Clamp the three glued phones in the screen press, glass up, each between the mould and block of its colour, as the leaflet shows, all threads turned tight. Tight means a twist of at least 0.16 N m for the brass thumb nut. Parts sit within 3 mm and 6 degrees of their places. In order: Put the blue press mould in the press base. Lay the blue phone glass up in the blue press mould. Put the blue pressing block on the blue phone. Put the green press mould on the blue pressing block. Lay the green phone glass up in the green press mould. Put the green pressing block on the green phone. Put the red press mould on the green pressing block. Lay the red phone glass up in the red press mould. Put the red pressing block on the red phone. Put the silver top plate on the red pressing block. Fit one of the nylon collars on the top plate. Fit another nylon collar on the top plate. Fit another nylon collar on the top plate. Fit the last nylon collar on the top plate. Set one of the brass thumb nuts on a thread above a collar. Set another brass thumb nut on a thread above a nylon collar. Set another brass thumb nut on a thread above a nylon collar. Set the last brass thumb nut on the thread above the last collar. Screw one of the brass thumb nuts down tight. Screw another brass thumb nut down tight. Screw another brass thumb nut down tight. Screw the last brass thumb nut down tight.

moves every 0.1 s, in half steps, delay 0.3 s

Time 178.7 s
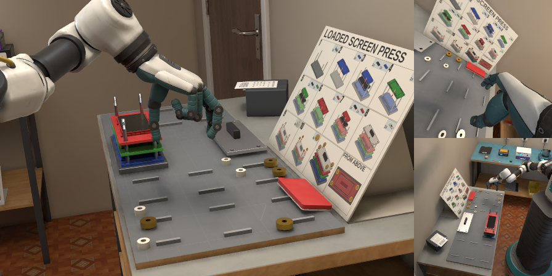C518 R484576486500600498600500507076t515501624i524592625m506592625r490540566l478539559e424538413

R555498513500496504500t500505500i500495500m500495500
R578498516500494506500t500501500i500499500m500499500
R595498521499492508500t500510500i500495500m500495499r500500499l501500499
R602498524501490509500t500503500i500498500m500498500r499500500l501500500
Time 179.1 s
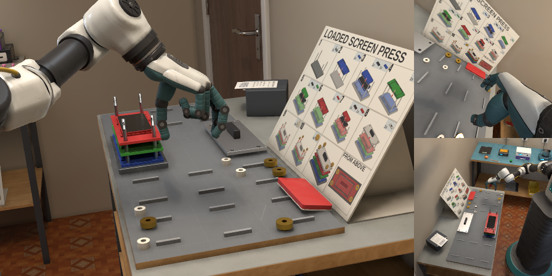C518 R488576487499600497600501508068t515505624i524588625m506588625r490540566l478539559e424543416

R607498524501490509500t500510500i500494500m500494500r500500499l500500499
R607496519501490509500t500497500i500501500m500501501r500500501l500500501
R600498519499490508500i500501500
R595502516500492506500
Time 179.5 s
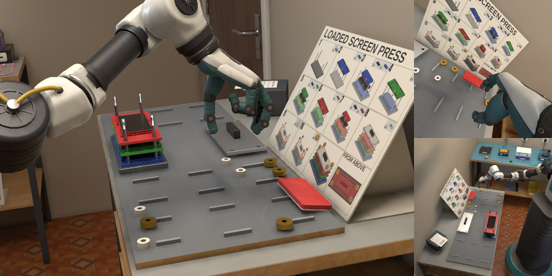C518 R508576491492600498599509515058t515511624i524584625m506584625r490540566l479539559e430554436

R578528514500494504500
R561560509499494504500
R535580505
R512584498
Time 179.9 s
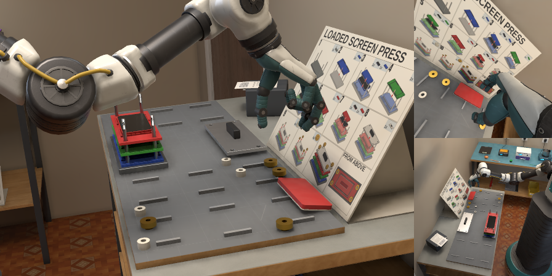C518 R529577496484599497596516522061t515509625i524585625m506585626r490540566l479539560e441550460

R500568496
R495546496
R497520497
R496506499
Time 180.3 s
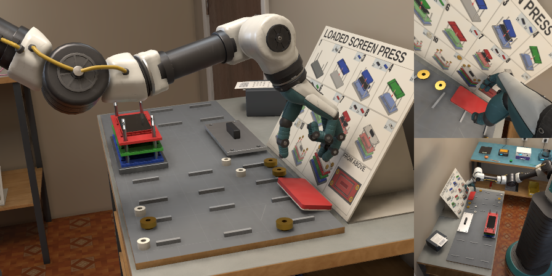C518 R536594497482598496595518524061t515509625i524585625m506585626r490540566l479539560e444547472

hold
hold
hold
hold
